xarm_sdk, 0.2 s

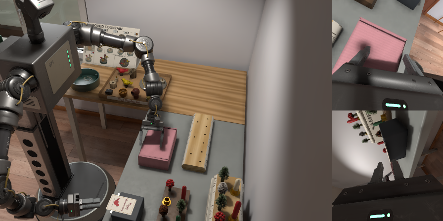R 430 -413 85, 91 41 -11, -12 0 -99, 26. L 567 -34 93, 5 -64 -77, -98 -18 8, 92. Base. Camera 845 -1036 1229, -15 74 -66, 98 22 2
right.set_servo_cartesian([430.4, -413.3, 85.1, -96.5, 3.1, -66.3])
right.set_gripper_position(201)
left.set_servo_cartesian([566.5, -33.6, 93.2, 174.3, -39.3, -76.2])
left.set_gripper_position(715)
base.move(0.0, 0.0, 0.0)

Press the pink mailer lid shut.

right.set_servo_cartesian([431.2, -413.0, 84.8, -96.6, 3.1, -66.3])
left.set_servo_cartesian([564.7, -33.1, 89.6, 173.1, -38.8, -75.4])
left.set_gripper_position(712)
